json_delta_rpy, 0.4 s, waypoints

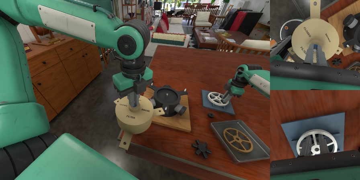R 810 -259 61, 1 1 -100, -100 -9 -1, 20. L 354 160 275, 0 0 -100, 87 -50 0, 9. Base. Camera 131 39 558, 66 34 -67, 46 -89 0

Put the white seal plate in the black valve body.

{"right": {"position": {"x": 0.3, "y": 0.9, "z": -0.1}, "grip": 0.00}, "left": {"position": {"x": -0.4, "y": 0.0, "z": 2.1}, "grip": 0.00}, "base": {"forward": 0.0, "left": 0.1, "turn_left": 0.0}}
